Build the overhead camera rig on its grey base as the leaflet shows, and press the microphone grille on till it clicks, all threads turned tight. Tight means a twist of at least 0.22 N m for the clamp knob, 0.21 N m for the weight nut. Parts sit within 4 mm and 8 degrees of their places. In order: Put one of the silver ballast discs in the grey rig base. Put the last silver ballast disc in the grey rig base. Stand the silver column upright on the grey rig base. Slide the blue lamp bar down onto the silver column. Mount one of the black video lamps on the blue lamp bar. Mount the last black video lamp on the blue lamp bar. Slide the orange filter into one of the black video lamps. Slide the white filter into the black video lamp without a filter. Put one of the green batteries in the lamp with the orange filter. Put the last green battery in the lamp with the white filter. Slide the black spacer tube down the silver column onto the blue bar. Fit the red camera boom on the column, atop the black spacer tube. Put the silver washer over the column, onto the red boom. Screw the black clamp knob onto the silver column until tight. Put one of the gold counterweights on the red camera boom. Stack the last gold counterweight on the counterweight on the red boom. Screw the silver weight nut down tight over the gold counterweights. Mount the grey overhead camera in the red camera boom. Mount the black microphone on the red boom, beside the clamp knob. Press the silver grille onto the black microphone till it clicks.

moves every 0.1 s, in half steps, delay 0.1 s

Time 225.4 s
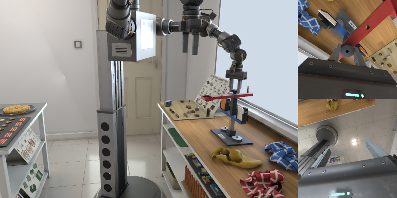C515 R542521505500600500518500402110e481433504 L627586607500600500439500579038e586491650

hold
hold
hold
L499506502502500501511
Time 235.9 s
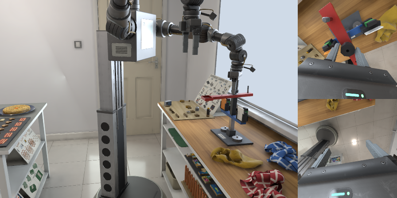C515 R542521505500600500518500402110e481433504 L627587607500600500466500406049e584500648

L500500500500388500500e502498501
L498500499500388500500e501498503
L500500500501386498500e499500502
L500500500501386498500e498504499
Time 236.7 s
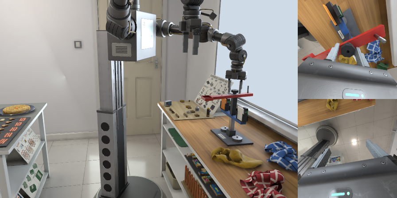C515 R542522505500600500518500402110e481433504 L627587607500600500590500457049e584501648

L499498502500388500500e502500501
L499500502500410500500e502498501
L499500502500452500500
hold
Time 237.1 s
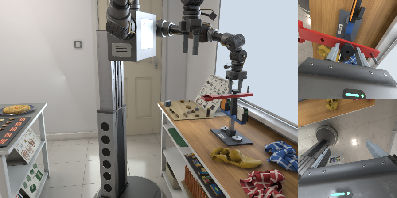C515 R542521505500600500518500402110e481433504 L627587607500600500594500533049e585500648

L500500500
L500498500500502500483
hold
L500500500500500500500
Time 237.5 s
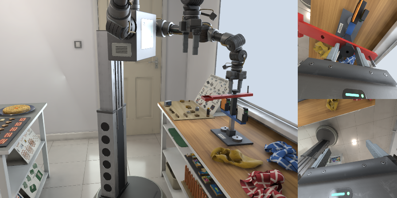C515 R542522505500600500518500402110e481433504 L627587607500600500594500535040e585500648

L500500500
L500500500500524500500
L500500500500566500500
L500500500500600500500
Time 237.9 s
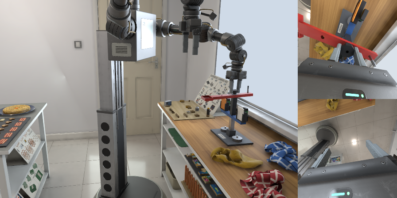C515 R542522505500600500518500402110e481433504 L627587607500600500595500530038e585500648

L500500500500612500500
L500500500499614502500
L497500501499614502500e502490505
L497500501499614502500
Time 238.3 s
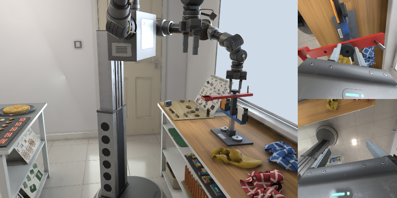C515 R542522505500600500518500402110e481433504 L627587607500600500586500449038e586496649

L497500501499614502500e502502501
L497500501501614503500
L497500501502612501500e495504496
L499500502500614500500e499506502
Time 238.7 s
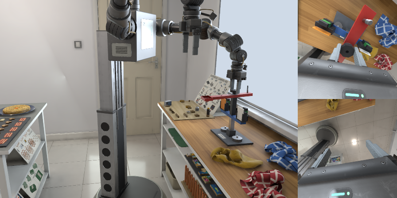C515 R542522505500600500518500402110e481433504 L627587607500600500524500403038e586495649

L499500502499614502500
L499500502499614502500e500502500
L497500501499614502500
L499500502499614502500e500502500
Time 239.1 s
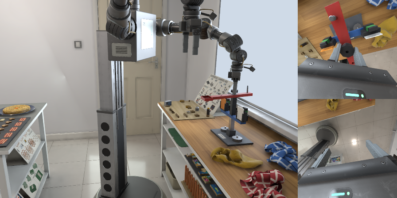C515 R542522505500600500518500402110e481433504 L627587607500600500456500410038e586495649

L499500502499616502500e500500500
L499500502499614502500e500502500
L497500501499616502500e499500502
L497498501499614502500e499502502
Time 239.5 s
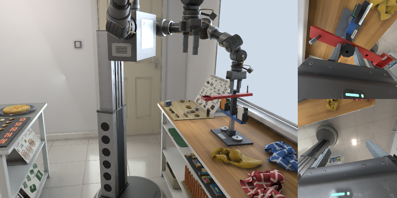C515 R542522505500600500518500402110e481433504 L627587607500600500402500478038e586495650

L497498501499614502500e500502500
L499498502501614503500
L499498502501614503500
L497498501501614503500
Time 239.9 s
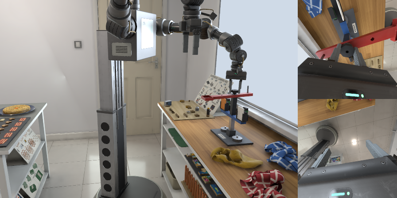C515 R542521505500600500518500402110e482433503 L627587607500600500416500555038e586493649

L497498501502614501500
L498498504502590501500
L498498504500548500500
hold
